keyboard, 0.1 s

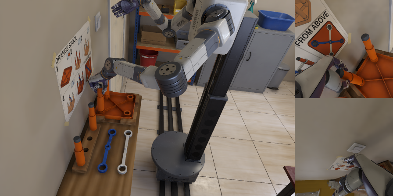R -96 295 1146, -3 -14 -99, -90 43 -3, 96, tips 15 -12 123, 21 106 124, 4 106 125, -13 107 122, -28 104 102. L -184 661 860, 1 100 0, 89 -1 -45, 23, tips 15 -26 124, 24 -65 126, 6 -65 125, -9 -41 57, -22 -41 51. Base. Camera 839, 6 62 78, 99 -10 0

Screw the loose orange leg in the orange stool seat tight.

L> a1 q11 z12 thumb 0 2 1 index 0 -2 1 middle 0 -2 1 ring 0 2 3 little -1 0 2
